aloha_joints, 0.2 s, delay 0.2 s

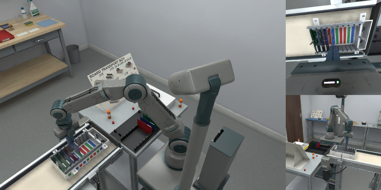R joints -33 30 13 84 -6 67 45, 479 367 211, 0 0 -100, 1 -100 0, 1. Torso joints 562. Base. Camera -246 622 1090, 51 -57 -65, -75 -67 -1
[-0.568, 0.525, 0.219, 1.461, -0.113, 1.167, 0.791, 0.01, 0.562, 0.000, 0.000, 0.000]

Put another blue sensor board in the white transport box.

[-0.568, 0.538, 0.216, 1.482, -0.116, 1.135, 0.793, 0.00, 0.562, 0.000, 0.000, 0.001]
